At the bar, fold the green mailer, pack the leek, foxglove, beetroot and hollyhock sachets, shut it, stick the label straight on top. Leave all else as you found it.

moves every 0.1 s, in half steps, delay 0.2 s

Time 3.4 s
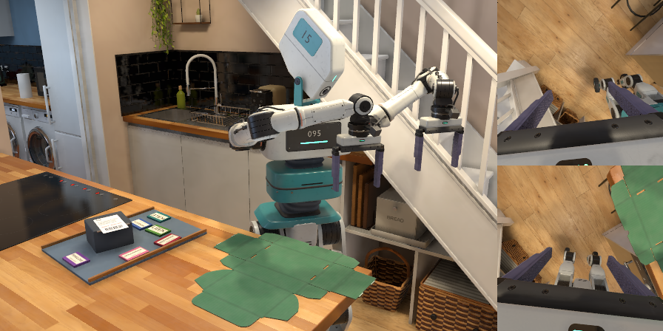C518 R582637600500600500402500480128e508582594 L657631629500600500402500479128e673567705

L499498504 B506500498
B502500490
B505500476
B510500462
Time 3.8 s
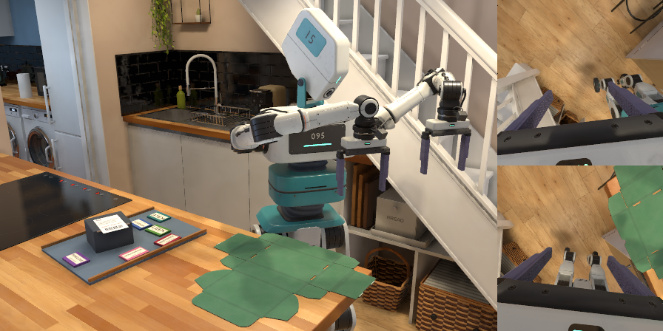C518 R583637594500600500402500480128e510582585 L658631622500600500402500480128e675567695

R497502495 L498502493 B514499451
B517499442
B519499434
B520499429
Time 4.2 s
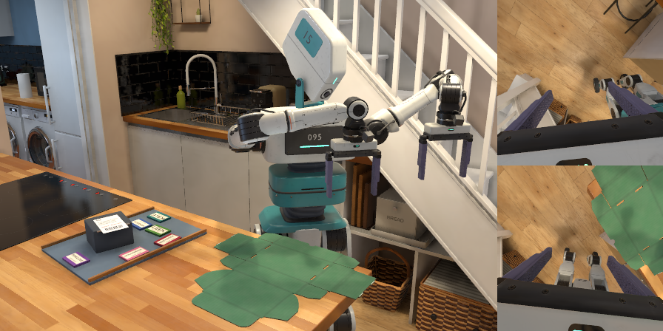C518 R573637586500600500400500493128e500582586 L650631604500600500400500492128e677566678

B520499428
R498500499 B519499430
B518499434
B516499441
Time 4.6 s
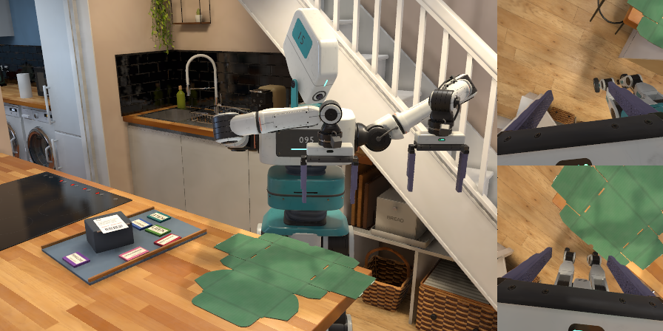C518 R552637574500600500401500515128e482582590 L631631575500600500401500514128e674566642

B514499450
B511499461
R502500501 B507500474
B503500487
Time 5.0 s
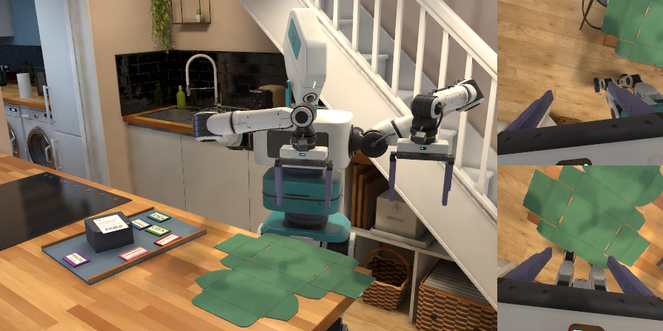C518 R534637568500600500405500531128e467582597 L612631555500600500405500531128e665566612

R504500501 L505500503
hold
L500500500
R500500500
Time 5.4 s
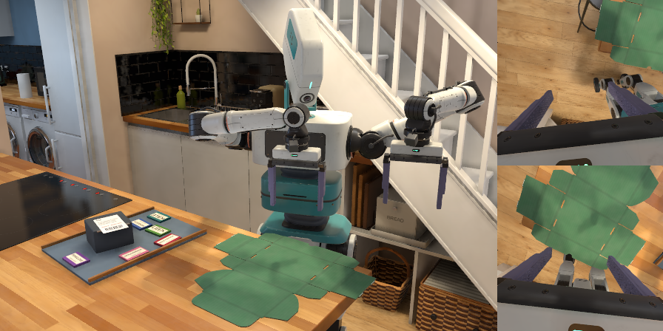C518 R531637568500600500406500535128e463582599 L609631552500600500406500534128e662566605

hold
hold
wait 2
L503502497499498502500
L506504493499496504500
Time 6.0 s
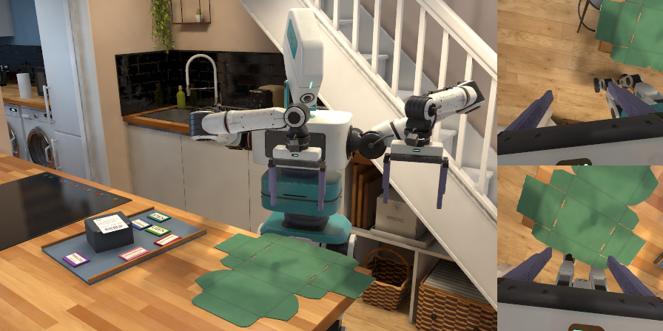C518 R531637568500600500406500535128e463582599 L609631552500600500406500534128e662567605

L509506490498494508500
L509510488497494510500
L510514484497492512500e525548498
L509518482498492514500e528562495
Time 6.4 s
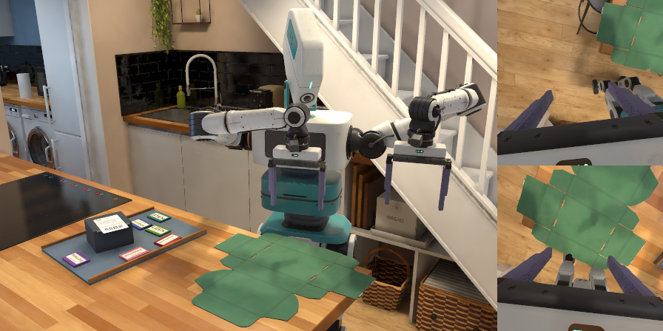C518 R531637568500600500406500535128e463582599 L610632551497600499405497532128e664569606

L504524478498492516500e525568492
L498528475497492518500e521574489
L489532472499494518500e517580482
L477538471499496518500e508582471
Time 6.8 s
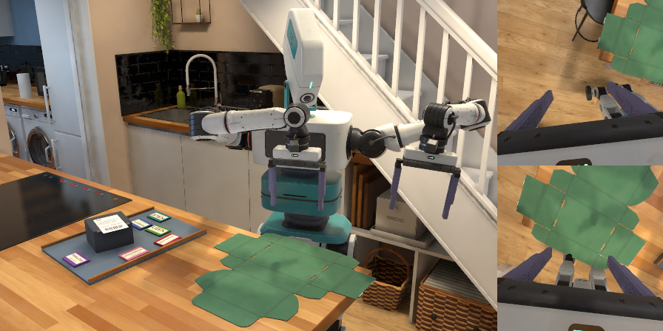C518 R531637568500600500406500535128e463582599 L611636547486599497404487526128e670582605

L463540467499498518500e500582463
L447538467502502517500e486586453
L432538470504504516500e475582438
L420534473505506512500e465568435
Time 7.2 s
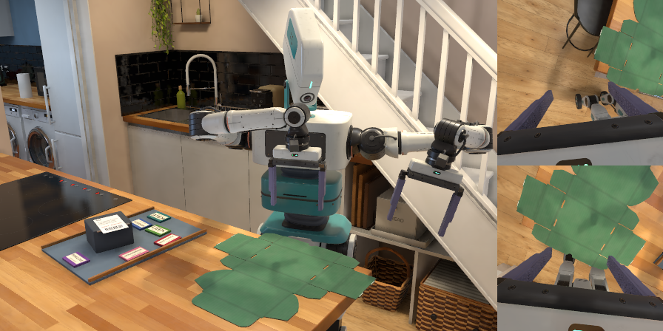C518 R531637568500600500406500535128e463582599 L606644540471596495407473523128e672600599

L410526480506508510500e456550432
L408522488507510506500e448536430
L408518494508510500500e444520431
L413512500507508496500e441504435
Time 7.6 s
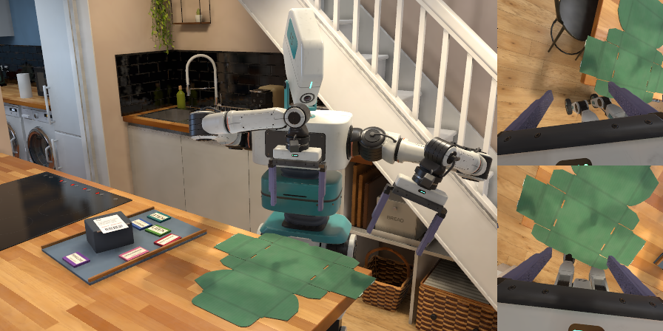C518 R531637568500600500406500535128e463582599 L589651534462592501411463526128e664616584

L418508503506508491500e438490438
L427506503504508486500e437480442
L437504504502506484500e442472452
L448502503498504483500e443464458
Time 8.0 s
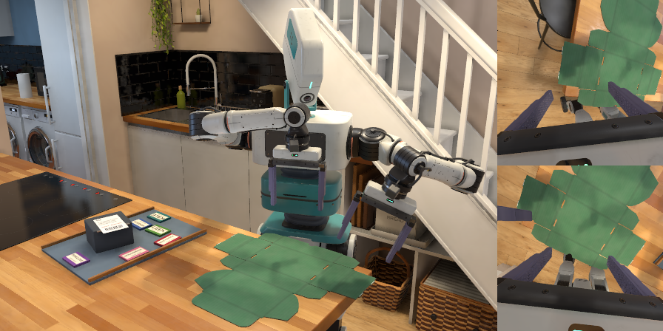C518 R531637568500600500406500535128e464582599 L570655534465593510412464530128e650618569

L456498501494504482500e447460465
L466496497493504480500e450458470
Re499500502 L474494495493502480500e452454477
L481494493492500483500e457458482
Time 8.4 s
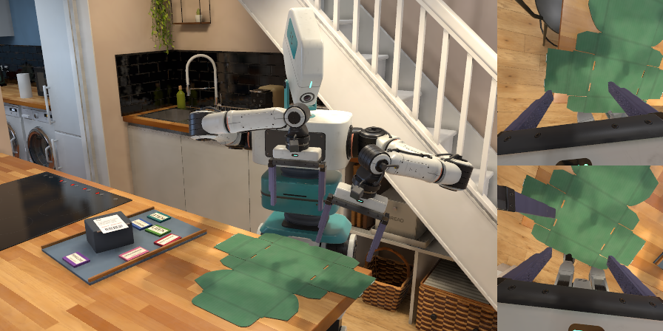C518 R531637568500600500406500535128e463581599 L557655535479597510409477534128e637610559

L487492493491500485500e468462489
L492492492491498487500e473466493
L496494493492498490500e480470497
L498496493494500492500
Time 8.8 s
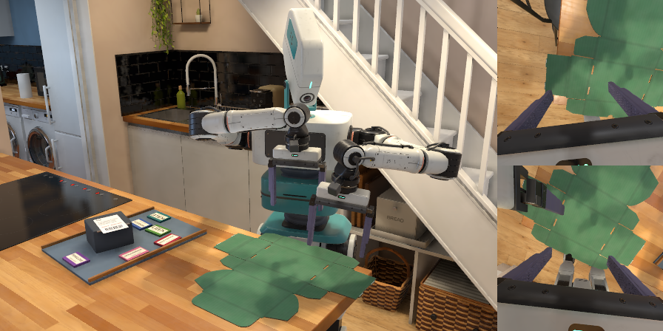C518 R531637568500600500406500535128e463581599 L553654533493600505407492535128e627601554

L499496496497500495500
L499498498499500498500
hold
hold
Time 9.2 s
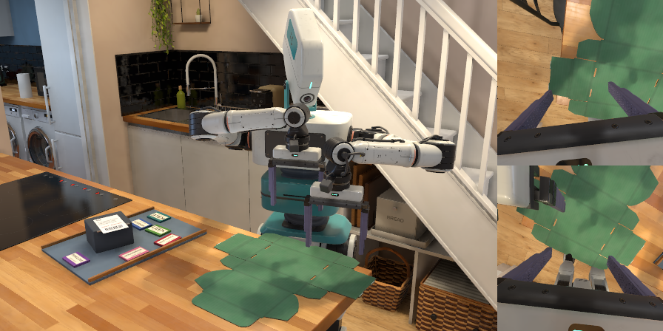C518 R531637568500600500406500535128e464582599 L552652532500600500406500535128e623596554

R471524507500500500472 L499510502500500500473
R443550514500500500460 L499522502500500500460
R429558517500500500460 L498526501500500500460
R431556517500500500460 L498526501500500500460
